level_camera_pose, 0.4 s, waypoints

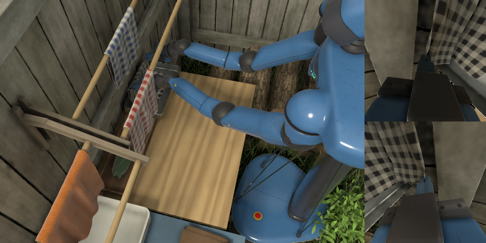R -236 1283 1195, -83 50 24, -48 -87 13, 2. L -290 1283 1007, -84 49 23, 48 87 -14, 2. Base. Camera 1423, -4 85 53, 100 5 0
R441821549417550524452413513002 L427821502416549523548587486002 B500500500

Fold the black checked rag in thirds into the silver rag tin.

R438824550415547524455412513002 L425823503415547524545588487002
